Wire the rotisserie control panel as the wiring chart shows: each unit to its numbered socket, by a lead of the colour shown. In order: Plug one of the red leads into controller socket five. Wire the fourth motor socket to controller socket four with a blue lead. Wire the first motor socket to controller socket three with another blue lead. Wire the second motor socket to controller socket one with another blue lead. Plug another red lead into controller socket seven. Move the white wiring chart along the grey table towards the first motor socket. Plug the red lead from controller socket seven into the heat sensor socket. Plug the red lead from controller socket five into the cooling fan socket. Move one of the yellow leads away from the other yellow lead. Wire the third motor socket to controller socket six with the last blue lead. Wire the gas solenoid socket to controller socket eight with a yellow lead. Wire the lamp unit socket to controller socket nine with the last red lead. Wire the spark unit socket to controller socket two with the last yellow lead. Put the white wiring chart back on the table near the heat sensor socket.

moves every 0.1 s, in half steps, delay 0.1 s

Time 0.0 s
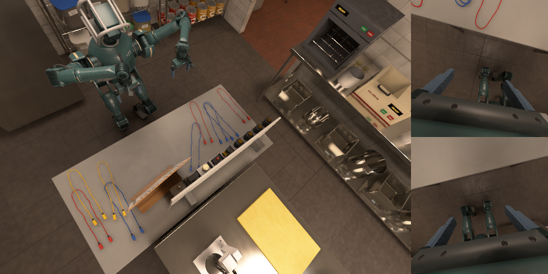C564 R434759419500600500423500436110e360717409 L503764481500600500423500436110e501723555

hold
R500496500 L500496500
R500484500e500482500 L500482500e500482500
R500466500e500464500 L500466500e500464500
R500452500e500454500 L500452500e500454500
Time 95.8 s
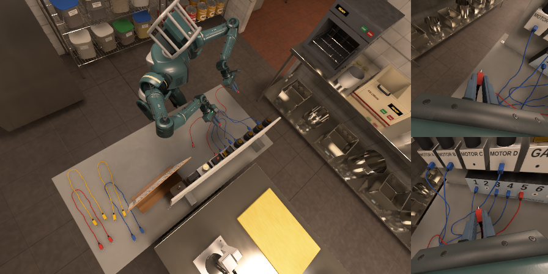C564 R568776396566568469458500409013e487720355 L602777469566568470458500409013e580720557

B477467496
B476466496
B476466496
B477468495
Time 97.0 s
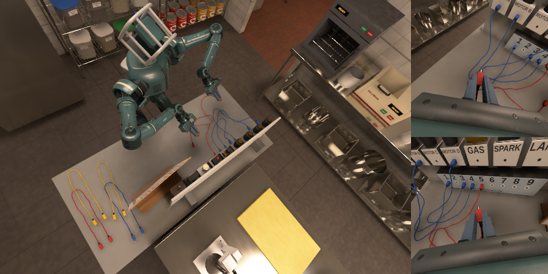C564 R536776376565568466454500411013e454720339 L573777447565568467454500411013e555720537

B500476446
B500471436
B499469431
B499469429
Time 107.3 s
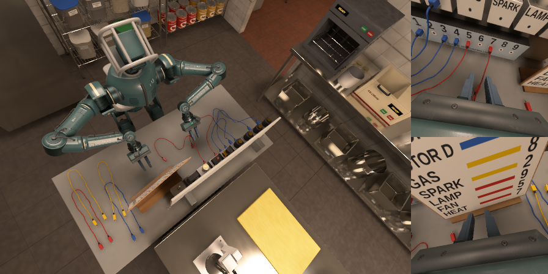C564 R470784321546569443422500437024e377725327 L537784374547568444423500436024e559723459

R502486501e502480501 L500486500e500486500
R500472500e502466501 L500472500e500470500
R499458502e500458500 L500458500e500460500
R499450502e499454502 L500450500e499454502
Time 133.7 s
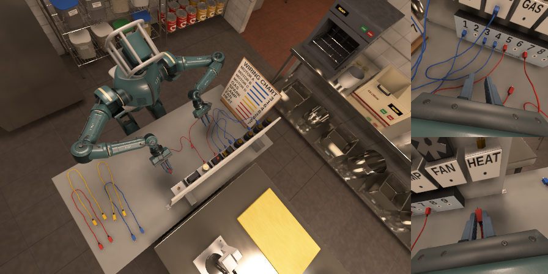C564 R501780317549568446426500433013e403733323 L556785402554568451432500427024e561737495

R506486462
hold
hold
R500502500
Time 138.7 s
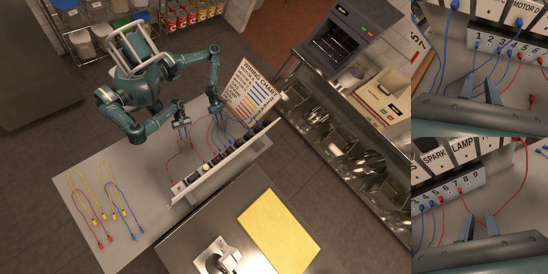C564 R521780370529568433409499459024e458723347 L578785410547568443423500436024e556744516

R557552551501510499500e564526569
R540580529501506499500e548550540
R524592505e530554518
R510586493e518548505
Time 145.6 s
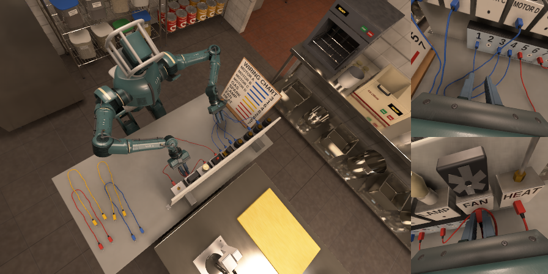C564 R523774314546568443423500437013e426722329 L578785409547568443423500436024e556743516

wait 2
R498500504
hold
R498500504501498499500
hold
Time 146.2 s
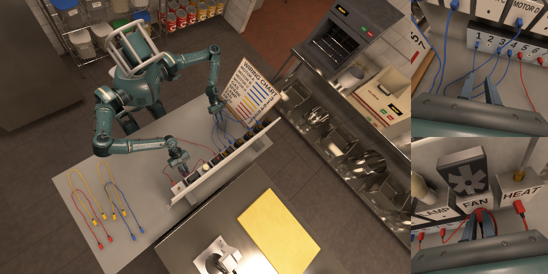C564 R523774314546568443423500437013e426722329 L578785409547568443423500436024e556743516

hold
R492500512
R485500522
R482500528
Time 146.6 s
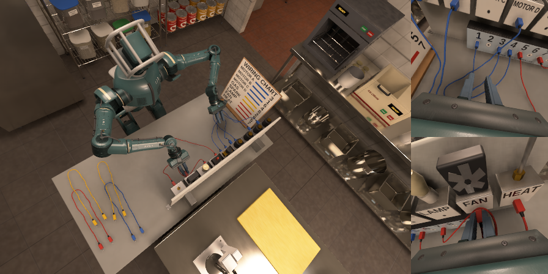C564 R522774315547568444423500436013e425722329 L579785409547568443423500436024e556743516

R485502522
R488510522500502503500
R492514524
R496510517
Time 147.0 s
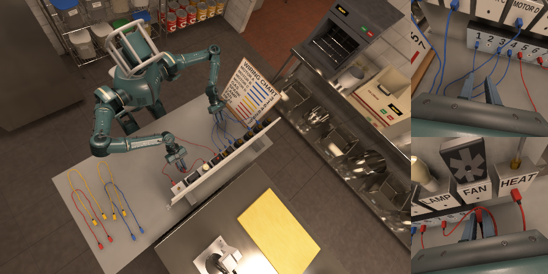C564 R519775320546568444423500436013e424722329 L578785409547568443423500436024e556743516

hold
hold
hold
hold
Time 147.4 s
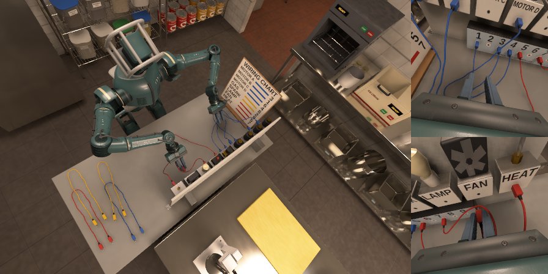C564 R519776322546569444423500437013e424722329 L578785410547568443423500436024e556743516

hold
hold
R501500499
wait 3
R503494489
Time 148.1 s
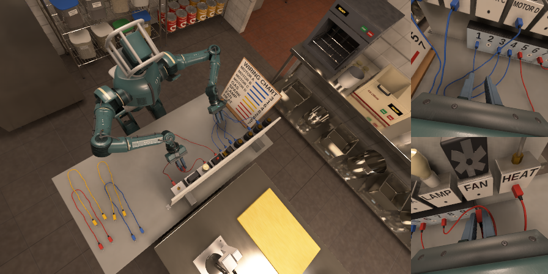C564 R519776321546569444423500437013e424722329 L578785410547568443423500436024e556743516

R507490478e497494503
R508488473
R509490478
R512496481
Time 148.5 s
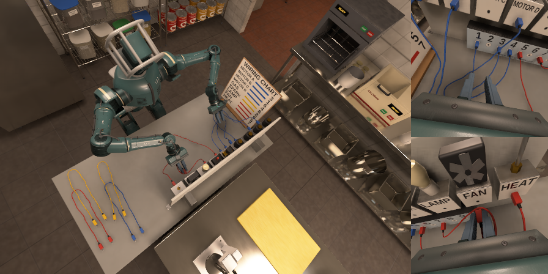C564 R521774317546569444423500436013e424721329 L578785410547568443423500436024e556744516

R513500482
R512500484
R512500484
R516500479
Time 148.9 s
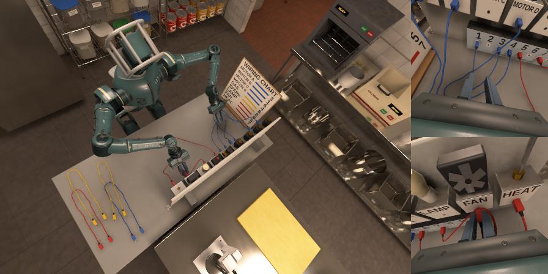C564 R523774314546569444423500436013e425722329 L578785410547568443423500436024e556744516

R519500477
R516500479
hold
hold
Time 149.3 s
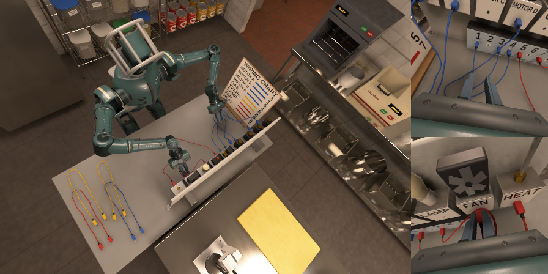C564 R524774314545570445423499437013e427722329 L578785410547568443423500436024e556744516

R513500482
R507500490
R499502499
R499500501
R499500501
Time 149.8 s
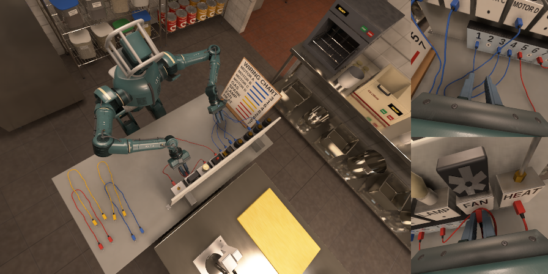C564 R523774314546569444423500436013e426722329 L579785410547568443423500436024e556744516

hold
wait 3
R497500503
hold
hold
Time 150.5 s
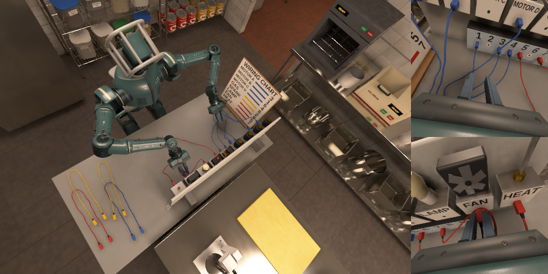C564 R523774314546568444423500436013e426723329 L579785410547568443423500436024e556744516

R491500511e494492503
R482500519e491490502
R479502525e490492501
R485504522
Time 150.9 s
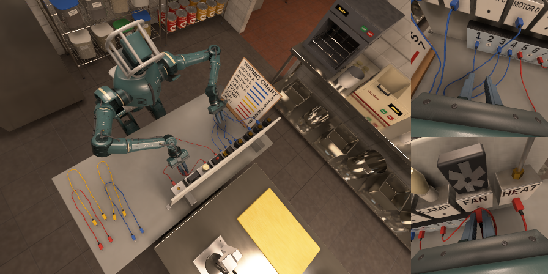C564 R522774316546568444423500436013e424721329 L578785410547568443423500436024e556744516

R489510524
R492512524
R495508515
R500504506
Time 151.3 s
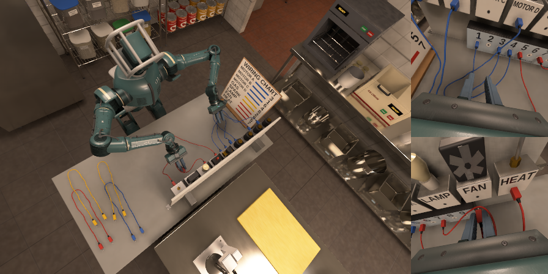C564 R519776321546569444423500437013e424721329 L578785410547568443423500436024e556744516

hold
hold
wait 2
R501500499
hold
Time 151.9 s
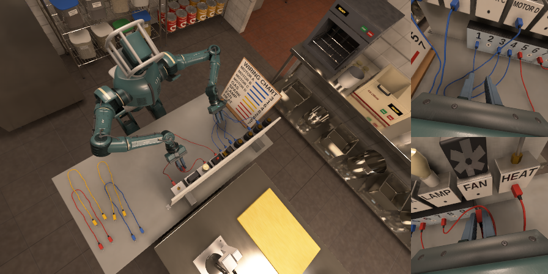C564 R519776321546569444423500437013e424721329 L578785410547568443423500436024e556744516

hold
hold
R503494489
R507490478
R510490475
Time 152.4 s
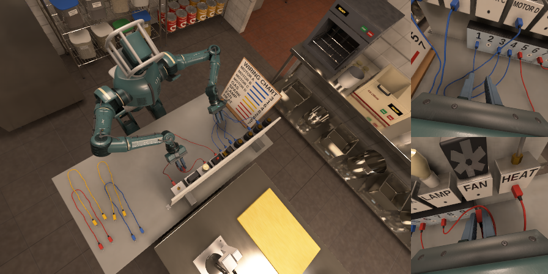C564 R519776321546569444423500436013e424721329 L578785410547568443423500436024e556744516

R511492476
R512494481
R513498482
R513500485
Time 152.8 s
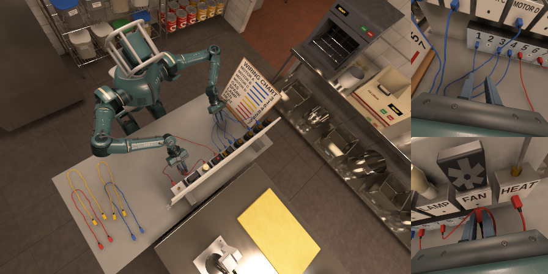C564 R522774315546569444423500437013e425722329 L578785410547568443423500436024e556744516

R513500482
R516500479e508498503
R517500477
R515500478497500497500
